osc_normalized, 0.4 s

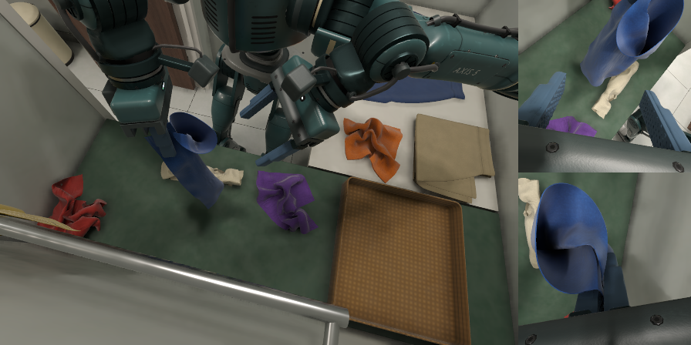R 472 44 1179, 27 17 -95, 80 50 32, 2. L 397 166 1191, 40 -54 -74, -74 -67 10, 78. Base. Camera 577 235 1530, -34 -11 -93, -41 91 5

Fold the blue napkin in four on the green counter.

[0.000, 0.000, 0.000, 0.000, 0.000, 0.000, 1.00, 0.005, -0.170, 0.018, -0.227, 0.250, 0.125, -0.41, 0.000, 0.000, 0.000]
